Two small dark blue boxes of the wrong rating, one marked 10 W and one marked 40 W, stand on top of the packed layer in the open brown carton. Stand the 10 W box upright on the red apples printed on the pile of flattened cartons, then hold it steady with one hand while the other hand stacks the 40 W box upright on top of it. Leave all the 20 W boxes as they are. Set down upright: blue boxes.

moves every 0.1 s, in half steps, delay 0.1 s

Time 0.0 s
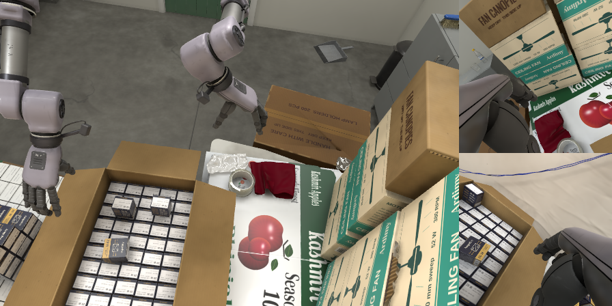C555 R415683342500600500491500400096t515488623i526605624m505606625r484606622l460602603e397580424 L524654380501600494400501502096t515512623i526395624m505394625r484394622l460398603e519601464

hold
B496501502
B484504506
B469507511
B457510515
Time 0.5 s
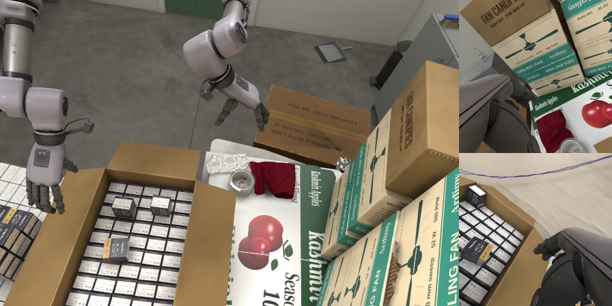C555 R418683345500600500492500400096t515488623i526605624m505606625r484606622l460602603e399580426 L527654385501600494400501500096t515512623i526395624m505394625r484394622l460398603e520601467

B448512518
B445512520
B447512519
B454510517
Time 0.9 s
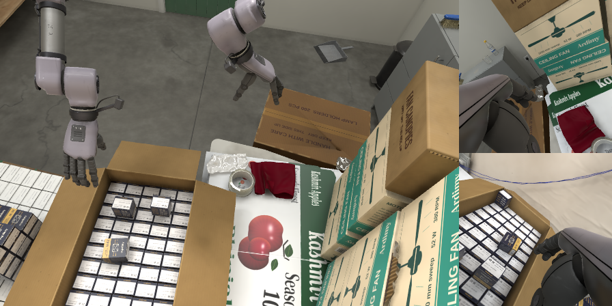C555 R434683368500600500498500400096t515488623i526605624m505606625r484606622l460602603e411580449 L541654415501600494400501494096t515512623i526395624m505394625r484394622l460398603e529601498

B466508512
B482504507
hold
hold
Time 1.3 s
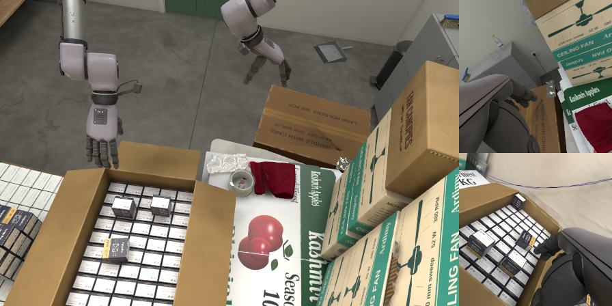C555 R441683378500600500500500400096t515488623i526605624m505606625r484606622l460602603e415580457 L546654427501600494400501492096t515512623i526395624m505394625r484394622l460398603e532601509

hold
hold
hold
hold
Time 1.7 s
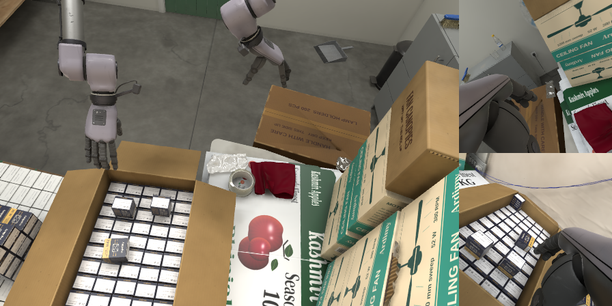C555 R440683377500600500500500400096t515488623i526605624m505606625r484606622l460602603e415580457 L546654426501600494400501492096t515512623i526395624m505394625r484394622l460398603e532601509

R495504497489504498500t500503501i500497501m500497500r500497500l500498501 L483518486489512498500t500497501i500503501m500503500r500503500l500502501
R492506494478508497500t500506501i499494501m500493500r501494500l501495502 L464536471478524493500t500494501i499506501m500507500r501507500l501505502
R492502494468506493500t500509501i499491501m500491500r501491500l501493503 L451544462470530487500t500491501i499509501m500509500r501509500l501507503
R502492489462502488500t500510500i499490500m500490500r501490500l501494503 L452540450461536483500t500490500i499510500m500510500r501510500l501506503
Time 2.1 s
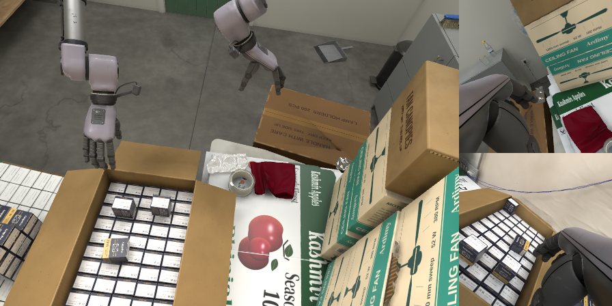C555 R439684376502599489497489401093t515493624i525600626m505601625r484601622l461598605e415582460 L541659421504599484400504503093t515507624i525400626m505399625r484399622l461402605e527602511

R509474487459496486500t500510500i499491500m500490500r501490500l501495503 L452526446456538479500t500490500i499510500m500510500r501510500l501505503
R516460484460492485500t500507500m500494500r501494500l501495502 L459512447457538478500i500505500m500506500r501506500l501505502
R512462486467492487500t500510501i500495500m500497500r501494500l501493502 L468502459468530483500t500490501i500504500m500504500r501506500l501507502
R506470487478494493500t500502500i500500499r500499500 L479496471478520490500t500498500i500500499m500501500r500501500
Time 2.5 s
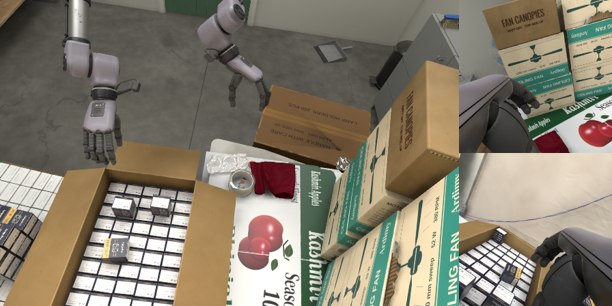C555 R442678371513591461498461408071t515504624i524590626m505591625r485590622l463591608e414589470 L532664409509589455406523526071t515496624i524410626m505409625r485410622l463409608e515602516

R505476489485496494500t500502500i500498500m500496500r500497500e501508513 L486494478483514493500t500498500i500503500m500504500r500503500
R506480492487494494500t500507500i500496500m500497500e509510518 L487496484486514495500t500491499i500504500
R503478492488494492500t501522498i499488500m500494499e517510521 L490496483487514494500t501477497i499512500m500507499
R501476491490494493500t500499500i500499500m500499500e503506514 L491496482487512494500t500499500i500501500m500501500
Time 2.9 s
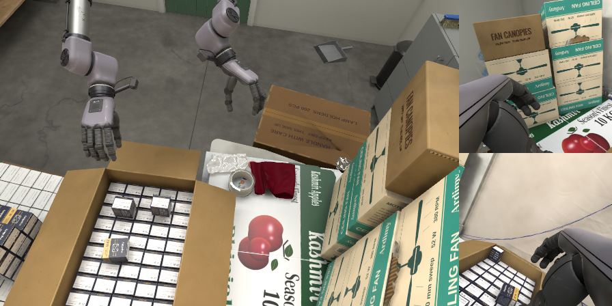C555 R443672369520585451499450413054t515516625i524583625m505586625r486587622l464587609e415592474 L529662403508582443412532534052t515483624i524417625m505415625r486413622l464413609e512602517

R499470487488494492500e491502503 L482492473483518493500t500510500i500497500
R497462479487490487500e488500497 L470482455474534489500
R497456476489484480500e490498490 L460478441469548489500
R495458472496482481500e492494487 L449476433472558491500
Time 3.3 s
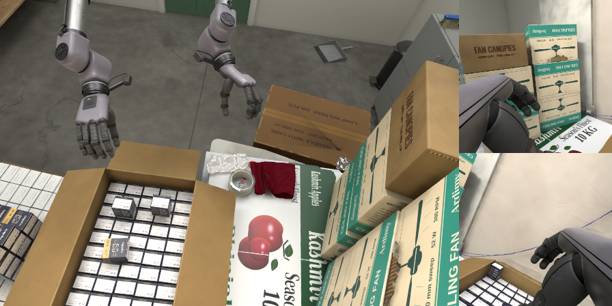C555 R443665365530579446501444417062t515509625i524586626m505587625r486587622l464587609e414592475 L524659396501572431422543545062t515491624i524414625m505414625r486413622l464413609e511602516

R492460473504482483500 L440478432479562495500
R490458472509484484500 L435478431488562499500
R489460470512488486500 L437474433494558501500
R489464473513492492500 L452468443496546502500
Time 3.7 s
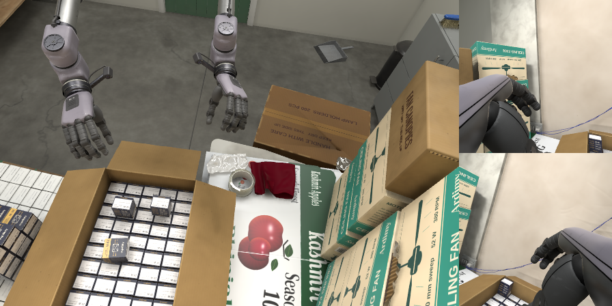C555 R442656360546576454504446416063t515508625i524586625m505587625r486587622l464587609e413591471 L509654381470563429449552568063t515492624i524414625m505414625r486413622l464413609e514602507

R492470480513496495500 L462466452499538502500
R494470481512496493500 L465464456499534502500
R494456474515496493500 L461454447503538499500
R493434464522496493500 L459436433508548496500
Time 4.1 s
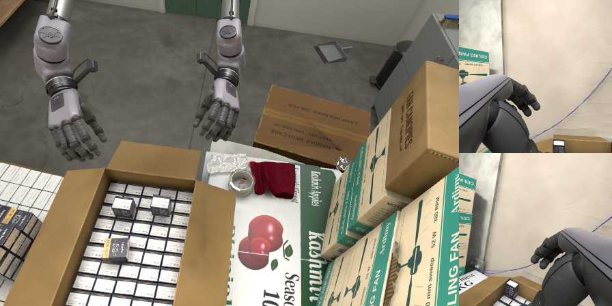C555 R440647355553577465506456411063t515508625i524586625m505587625r486587622l464587609e413587466 L498645369447563443474552581063t515492624i524414625m505414625r486413622l464413609e516599492

R498412460526498494500 L458424427519548494500
R503396463529502496500 L460416431532542493500
R507396476531506497500 L458410445541530489500
R511400488531508497500 L457404456546520486500
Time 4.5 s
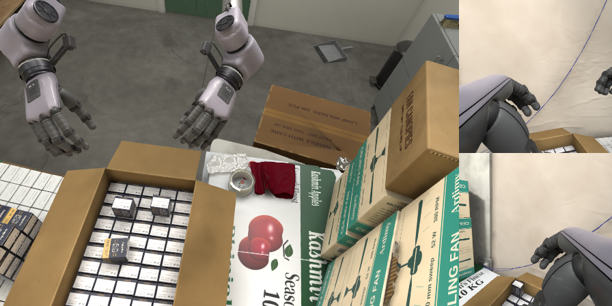C555 R441626348556581481503475403063t515508625i524586625m505587625r486587622l464587609e417583460 L488628356438574475503534594064t515492624i524414625m505414625r486413622l464413609e514590471

R510412500530510499500 L457406468543510486500
R507428507526512501500 L460418480537502489500
R504444515522512500500 L464434492528500490500
R500456514517510500500 L471446497520500492500
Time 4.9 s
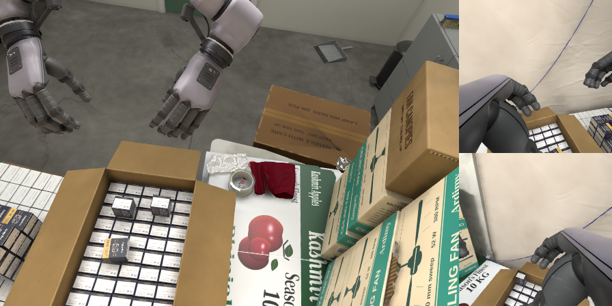C555 R442611349555583491495493400063t515508625i524586625m505587625r486587622l464587609e421580458 L481612353443582498509508599064t515492624i524414625m505414625r486413622l464413609e507581459

R499472512512508501500 L480466501512500496500
R501488506
hold
hold
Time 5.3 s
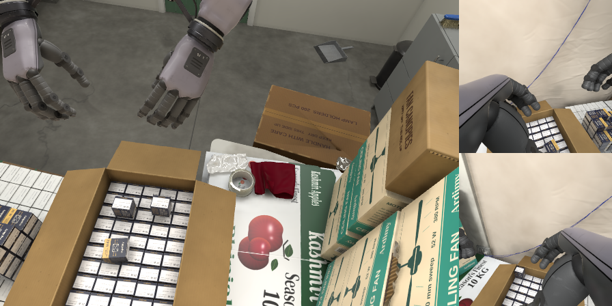C555 R442606351554584494491500400063t515508625i524586625m505587625r486587622l464587609e424580458 L477606353445584505509500600064t515492624i524414625m505414625r486413622l464413609e503576455

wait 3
R500504500 L500502500
R500510500e498508499 L500508500e498508499
R500516500e498518499 L500518500e499516497
R499524502e501524498 L500524500e499524497
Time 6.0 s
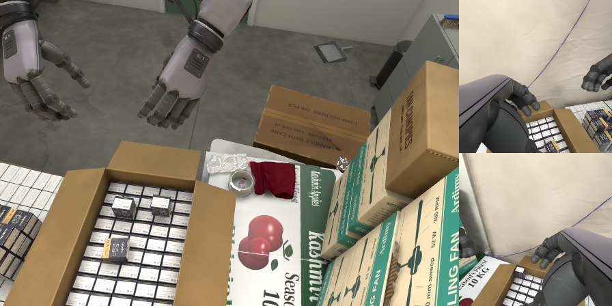C555 R442607351554584495491500400063t515508625i524586625m505587625r486587622l464587609e424581458 L477608353445584505509500600064t515492624i524414625m505414625r486413622l464413609e503578455

R500528500e501530498 L500528500e498528499
R500534500e501534498 L500534500e498534499
R500540500e500538500 L500540500e500538500
R500548500e500540500 L500546500e500540500
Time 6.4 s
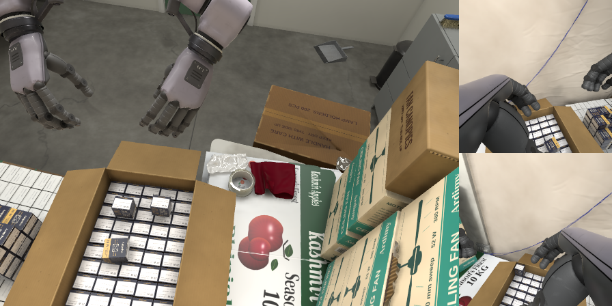C555 R442614351554584495491500400063t515508625i524586625m505587625r486587622l464587609e424588458 L477615353445584505509500600064t515492624i524414625m505414625r486413622l464413609e503585455

R500550500e500542500 L500548500e500540500
R500544500e500540500 L500546500e500540500
R500540500e500540500 L500540500e498540499
R500538500e500540500 L500538500e498540499
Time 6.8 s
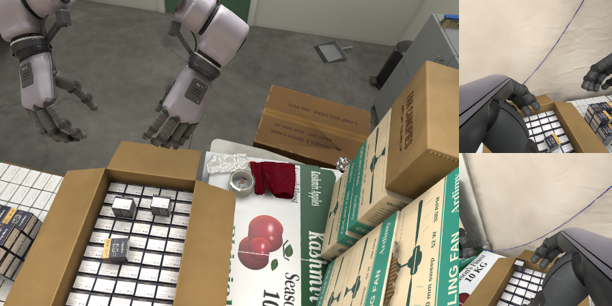C555 R442623351554584495491500400063t515508625i524586625m505587625r486587622l464587609e423595458 L477624353445584505509500600064t515492624i524414625m505414625r486413622l464413609e503592455

R500538500e501540498 L500538500e498540499
R500540500e500540500 L500540500e498540499
R500542500e500540500 L500540500e498540499
R500540500e500540500 L500540500e498540499
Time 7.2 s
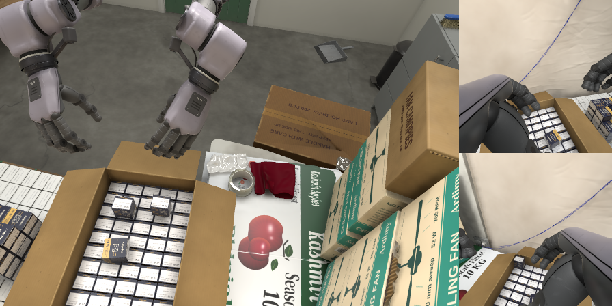C555 R442632351554584494491499400063t515508625i524586625m505587625r486587622l464587609e423604458 L477632353445584505509500600064t515492624i524414625m505414625r486413622l464413609e503601455

R499536502e501538498 L500536500e498538499
R500536500e501538498 L500536500e498538499
R500538500e501538498 L500538500e498538499
R500542500e501540498 L500542500e498540499
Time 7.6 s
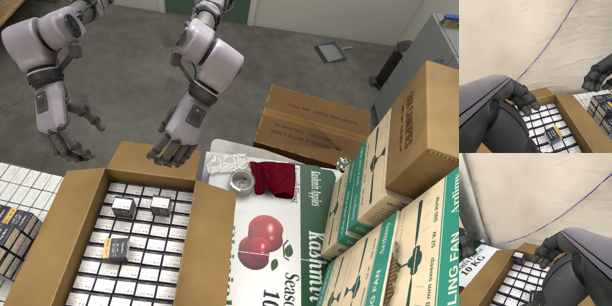C555 R442640351554584495491500400063t515508625i524586625m505587625r486587622l464587609e423612458 L477640353445584505509500600064t515492624i524414625m505414625r486413622l464413609e503609455

R500542500e500540500 L500542500e498540499
R500540500e500540500 L500540500e498540499
R500538500e501540498 L500538500e498540499
R500538500e501540498 L500538500e498540499
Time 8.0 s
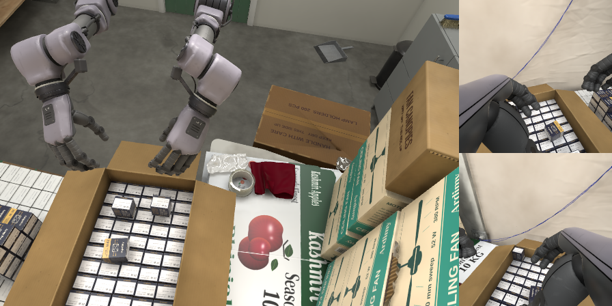C555 R442649351554584495491500400063t515508625i524586625m505587625r486587622l464587609e423621458 L477650353445584505509500600064t515492624i524414625m505414625r486413622l464413609e503618455

R500540500e501540498 L500540500e498540499
R500540500e501540498 L500540500e498540499
R500544500e500540500 L500544500e500540500
R500538500e500538500 L500538500e498538499
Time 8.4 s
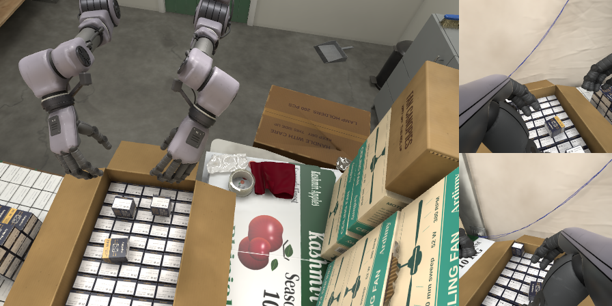C555 R442659351554584495491500400063t515508625i524586625m505587625r486587622l464587609e423632458 L477659353445584505509500600064t515492624i524414625m505414625r486413622l464413609e503629455

R500536500e501538498 L500536500e498538499
R500540500e500540500 L500540500e498540499
R500542500e500540500 L500542500e500540500
R500540500e500540500 L500540500e498540499
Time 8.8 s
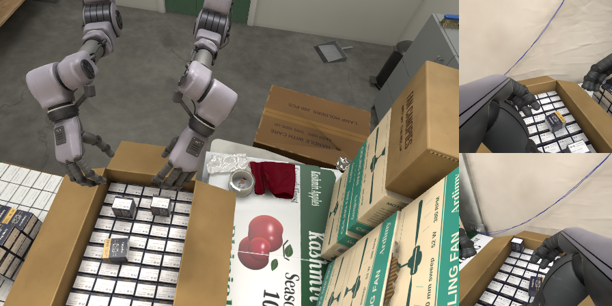C555 R442666351554584495491499400063t515508625i524586625m505587625r486587622l464587609e423639458 L477667353445584505509500600064t515492624i524414625m505414625r486413622l464413609e503635455

R500540500e500540500 L500540500e498540499
R500536500e500538500 L500536500e498538499
R500540500e500540500 L500540500e500540500
R500540500e500540500 L500540500e498540499
